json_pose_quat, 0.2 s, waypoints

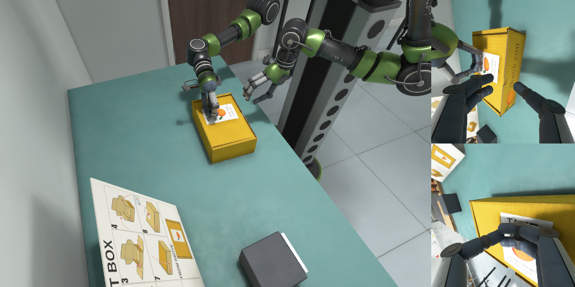R 445 101 92, 7 63 -77, -5 -77 -64, 0, tips 0 -7 128, 12 2 128, -12 1 129. L 296 93 125, 68 -5 -73, -73 6 -68, 33, tips 0 26 146, 12 -24 147, -12 -24 147. Base. Camera 690 655 714, -26 -56 -78, -92 40 2
{"right": {"position": [0.445, 0.101, 0.092], "rotation": [0.338, -0.940, 0.035, -0.024], "gripper": 0.000, "thumb": [0.000, -0.007, 0.128], "index": [0.012, 0.002, 0.128], "middle": [-0.012, 0.001, 0.129]}, "left": {"position": [0.296, 0.093, 0.125], "rotation": [0.249, -0.631, 0.685, -0.266], "gripper": 0.033, "thumb": [0.000, 0.026, 0.146], "index": [0.012, -0.024, 0.147], "middle": [-0.012, -0.024, 0.147]}, "base": [0.000, 0.000, 0.000]}

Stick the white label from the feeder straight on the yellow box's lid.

{"right": {"position": [0.443, 0.102, 0.087], "rotation": [0.340, -0.939, 0.036, -0.021], "thumb": [0.000, -0.005, 0.128], "index": [0.012, 0.003, 0.130], "middle": [-0.012, 0.003, 0.130]}, "left": {"position": [0.253, 0.097, 0.158], "rotation": [0.287, -0.615, 0.667, -0.308], "gripper": 0.050, "thumb": [0.000, 0.034, 0.146], "index": [0.012, -0.033, 0.147], "middle": [-0.012, -0.033, 0.147]}}
